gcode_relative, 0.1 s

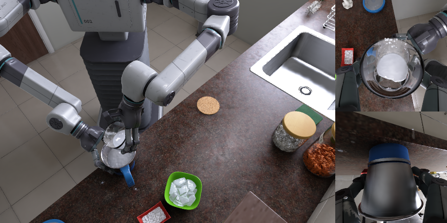R 680 117 56, 34 78 -53, -92 40 1, 94, tips 0 -59 145, 12 51 147, -12 54 147. L 673 143 170, 27 -31 -91, -85 -52 -8, 74, tips 0 47 145, 12 -43 147, -12 -44 147. Camera 1037 294 836, -58 -1 -81, -1 100 0

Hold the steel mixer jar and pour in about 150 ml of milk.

T1 G91 G1 X0.0 Y0.1 Z0.0 A0.0 B0.0 C0.0 S79.3
T2 G91 G1 X-0.6 Y0.6 Z-0.1 A-1.4 B-0.6 C0.0 S59.1
